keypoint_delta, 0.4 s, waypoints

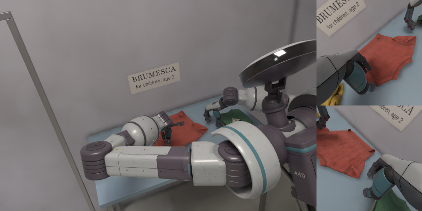R 217 979 1306, 0 100 1, -62 0 78, 46, tips 21 25 153, 30 91 155, 6 91 154. L -77 965 1160, -1 100 1, 17 1 -99, 47, tips 21 -24 153, 30 -92 154, 6 -91 155. Base. Camera 1030, -7 53 85, 99 13 0

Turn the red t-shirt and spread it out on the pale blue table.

R470483482497500503503500496t500499500i500499500m500501500 L500500500499499505500500496t500500500i500500500m500500500 B500500500
